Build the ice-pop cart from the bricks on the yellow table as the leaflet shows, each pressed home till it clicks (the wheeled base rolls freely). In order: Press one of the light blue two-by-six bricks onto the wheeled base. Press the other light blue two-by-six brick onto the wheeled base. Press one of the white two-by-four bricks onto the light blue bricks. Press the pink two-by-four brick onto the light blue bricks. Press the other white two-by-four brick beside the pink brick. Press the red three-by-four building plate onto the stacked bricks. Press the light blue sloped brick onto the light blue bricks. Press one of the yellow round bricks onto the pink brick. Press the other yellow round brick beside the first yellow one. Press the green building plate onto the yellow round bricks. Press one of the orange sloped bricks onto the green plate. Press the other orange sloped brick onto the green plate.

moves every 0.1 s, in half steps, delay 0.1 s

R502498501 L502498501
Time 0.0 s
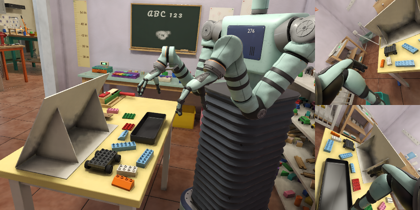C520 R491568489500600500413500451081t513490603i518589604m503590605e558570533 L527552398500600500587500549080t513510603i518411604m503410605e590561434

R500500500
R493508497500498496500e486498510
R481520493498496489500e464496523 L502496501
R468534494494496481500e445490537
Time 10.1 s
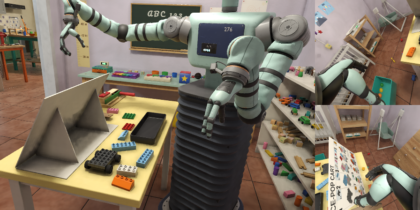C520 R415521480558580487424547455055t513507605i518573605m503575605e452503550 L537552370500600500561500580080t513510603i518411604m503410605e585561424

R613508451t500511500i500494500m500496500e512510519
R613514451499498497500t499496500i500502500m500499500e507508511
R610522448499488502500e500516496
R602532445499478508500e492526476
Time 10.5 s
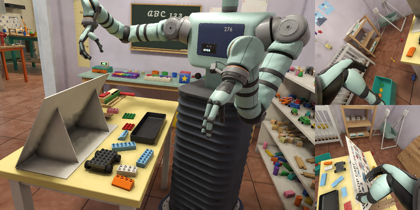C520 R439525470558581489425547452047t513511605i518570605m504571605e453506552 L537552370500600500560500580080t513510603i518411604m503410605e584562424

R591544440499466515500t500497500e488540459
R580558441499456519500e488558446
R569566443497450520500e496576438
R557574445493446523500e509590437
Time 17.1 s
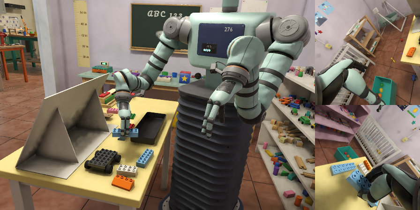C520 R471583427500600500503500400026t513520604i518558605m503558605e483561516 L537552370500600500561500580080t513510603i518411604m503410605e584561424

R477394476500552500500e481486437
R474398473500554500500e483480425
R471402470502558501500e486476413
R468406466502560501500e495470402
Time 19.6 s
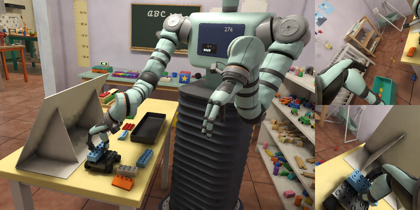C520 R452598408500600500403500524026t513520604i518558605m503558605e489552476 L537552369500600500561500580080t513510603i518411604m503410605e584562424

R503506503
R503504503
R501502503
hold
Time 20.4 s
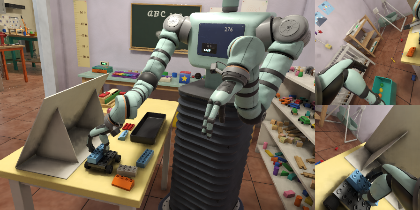C520 R452601408500600500403500524026t513520604i518558605m503558605e489552476 L537552369500600500561500580080t513510603i518411604m503410605e584562424

hold
hold
R501500503t502521494i499486496m501492498
R501498503t500507498i500495499m500497499
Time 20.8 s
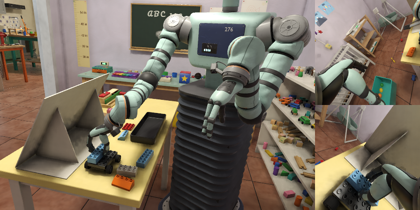C520 R452601408500600500403500524026t513520604i518558605m503558605e489552476 L537552369500600500561500580080t513510603i518411604m503410605e584562424

Rt500499500i500501500m500501500
Rt500499500i500501500
Rt500499500i500502500m500502500
R502494501t500499500i500502500m500503500
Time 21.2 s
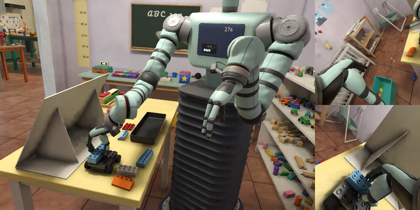C520 R452601408500600500403500524030t512517604i518560605m503560605e489552476 L537552369500600500561500580080t513510603i518411604m503410605e584562424

R502478501t500494500i500506500m500506500
R504462501t500492500i500508500m500508500
R519462496t500494500i500506500m500505500
R533474491499500502500
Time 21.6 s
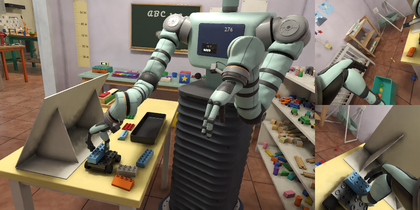C520 R452596408501600500403501524042t512512604i518566605m503566605e491553476 L537552369500600500561500580080t513510603i518411604m503410605e584562424

R533490491
R524504492
R512510496
R502512501t500501500
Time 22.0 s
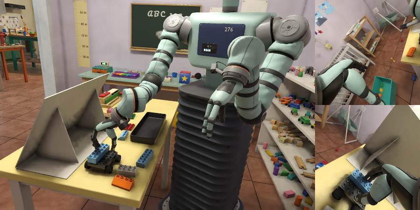C520 R459595405500600500403500524044t512510604i518567605m503567605e494553474 L537552369500600500561500580080t513510603i518411604m503410605e584562424

R499516502
R501522503e490494498
R501532503i499501500m500501501
R500540504m500502501
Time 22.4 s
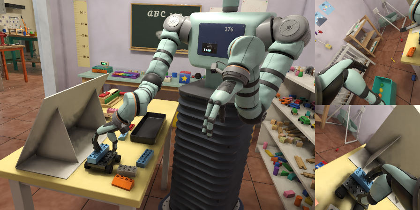C520 R459597405498600500403498524043t512511604i518567605m503566604e493552474 L537552370500600500561500580080t513510603i518411604m503410605e585561424

R500536504
R500532504m501503502
R494502498501500498500
Ri500501502m501502503
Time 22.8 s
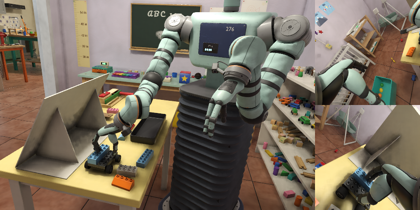C520 R459598405495600500403496524043t512511604i518567604m503567604e493552473 L538552370500600500561500580080t513510603i518411604m503410605e585562424

hold
Rm500504502
Ri500504501m500505502
R500504506m500505501
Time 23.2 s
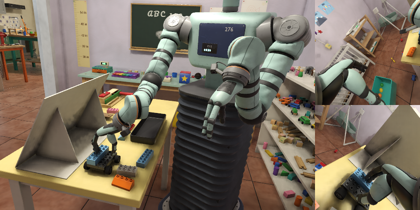C520 R458597404495600500403495524042t512511604i518566606m504566606e493552473 L537552369500600500561500580080t513510603i518411604m503410605e585561424

R499502504i500503500m500505501
Ri500503500m500505501
hold
Ri500504499
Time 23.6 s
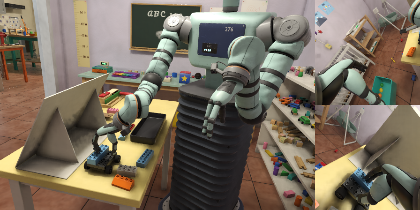C520 R458597404496600500403496524043t512511604i518567606m504566606e493552473 L537552369500600500561500580080t513510603i518411604m503410605e585561424

R500500504t500499500i500505499m500506500
R500482504499496497500t500493500i500511499m500513500
R504460506499490497500t500488500i500517499m500520499
R527450513498472499500t501483500i500517499m500517499
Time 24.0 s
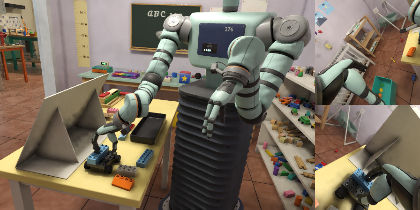C520 R458595405497600500402497522053t512508604i518574605m503575606e494553475 L537552369500600500561500580080t513510603i518411604m503410605e584561424

R550452521500452500500t501483499i500513499m500513499e492528555
R559466525501440498500m500506499e477524566
R560482523501434498500m500502500
R556494521501432498500
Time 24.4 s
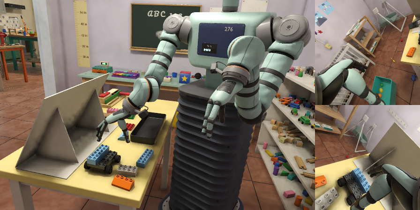C520 R469586409498600498401497485081t513490604i518590604m503590605e490559489 L537552370500600500561500580080t513510603i518411604m503410605e585561424

R556500521501430496500i500499500
R556504521501430496500e444488556
R554508521501432498500e441478548
R552518520501434498500e445474543
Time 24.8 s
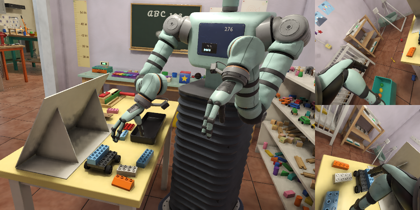C520 R481587413499600498422498437081t513489603i518589604m503590605e479557501 L537552369500600500561500580080t513510603i518411604m503410605e585561424

R550530519503436497500
R541542516503444497500
R530548511501454498500
R517542506501468498500
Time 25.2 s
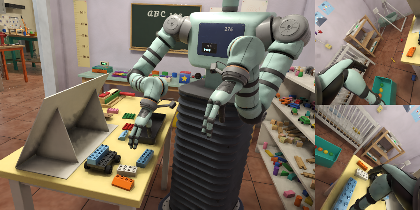C520 R490595417500600499457500410081t513489603i518589604m503590605e471553508 L537552369500600500561500580080t513510603i518411604m503410605e585561424

R507532503501484498500
R502516501499494497500
R502504501
hold
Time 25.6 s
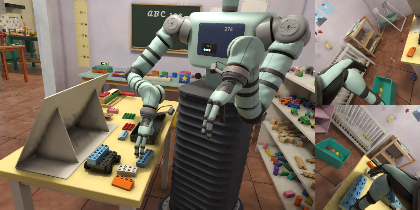C520 R492601417501600499468500405081t513489603i518589604m503590605e470552508 L537552369500600500561500580080t513510603i518411604m503410605e585561424

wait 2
Ri500501500
Rt500496499i500506498m500503499
Rt499488494i500513493m500509495
Rt500483489i500516489m500515490
Rt498484488i500515488m500515489
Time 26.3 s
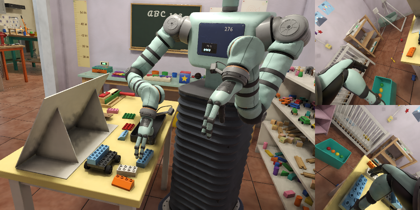C520 R492601417502600499468500405081t513483600i518597601m503595603e470552508 L537552369500600500561500580080t513510603i518411604m503410605e585561424

Rt500489490i500511490m500512491
Ri500506494m500508494
hold
hold
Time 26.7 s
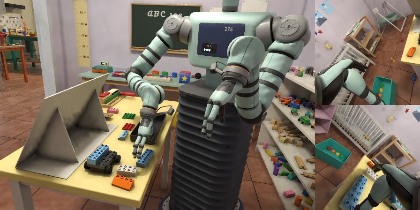C520 R492601417502600499468500405081t512469589i518610590m503609592e470552508 L537552369500600500561500580080t513510603i518411604m503410605e585561424

R504504501501500503500t500504504i500495504m500495504
R504512501m500495504
R504520501501498503500m500495504
R504526501t500503502i500496503m500497502
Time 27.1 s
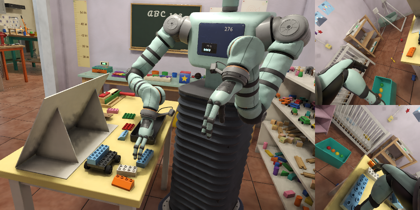C520 R492603417501600500468500405081t513472592i518606593m503606595e471553508 L537552369500600500561500580080t513510603i518411604m503410605e585561424

R502526501t500502502m500498502
R502522501t500502502
R504516501m500499500
R504510501t500506503i500495503m500496501
